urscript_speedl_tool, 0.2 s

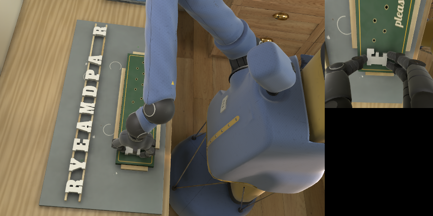R 60 1216 465, 1 100 8, 100 -1 -5, 49, tips 0 -41 176, 15 30 178, -15 30 177. Base. Camera 1268, 12 88 46, 99 -13 0

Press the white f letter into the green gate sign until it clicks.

speedl(in_tool([0.000, 0.000, 0.000, 0.00, 0.00, 0.00]), a=5)
rq_move(169)
set_thumb([0.000, -0.036, 0.004])
set_index([0.000, 0.030, 0.005])
set_middle([0.000, 0.025, 0.004])
set_base([0.000, 0.000, 0.00])
